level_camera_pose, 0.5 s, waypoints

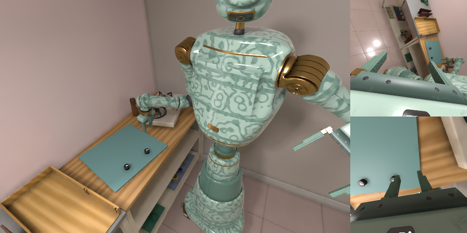R -214 711 877, -8 100 5, 57 0 82, 45. L 323 379 280, -74 67 -1, -39 -41 82, 110. Base. Camera 842, -3 58 81, 100 6 0
R447678469492600505557500582045 L581595320426567499461459582110 B500500500

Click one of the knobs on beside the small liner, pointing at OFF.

R444690447500600500549500587045 B500500501
